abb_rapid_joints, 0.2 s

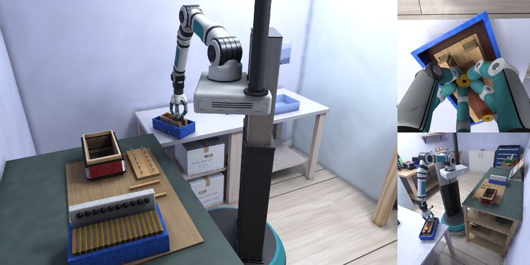R joints 59 66 89 1 25 -35, 342 -470 777, 1 0 -100, 91 -42 0, 17, tips 0 -19 147, 20 -6 141, 12 13 146, -9 10 152, -18 -6 141. Torso joints 800. Base. Camera 36 1231 1510, 10 -89 -44, -99 -10 -1
MoveAbsJ [59.2,65.6,89.0,0.9,25.4,-35.3], vmax, fine, tool0;
g_MoveTo 16.8;
Set_thumb [0.0,-18.7,147.2];
Set_index [20.4,-6.5,141.4];
Set_middle [11.7,12.7,146.4];
Set_ring [-8.6,10.0,151.5];
Set_little [-18.5,-6.2,140.8];
Set_torso [800.3];
Set_base [0.0,0.0,0.0];

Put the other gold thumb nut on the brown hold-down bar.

MoveAbsJ [59.2,65.9,88.8,0.8,25.7,-7.7], vmax, fine, tool0;
g_MoveTo 2.2;
Set_thumb [0.0,-5.1,140.0];
Set_index [19.2,-5.8,141.0];
Set_middle [-1.3,4.0,138.5];
Set_ring [8.1,-13.0,134.8];
Set_little [-18.2,-6.2,140.7];
Set_base [0.0,0.1,0.0];
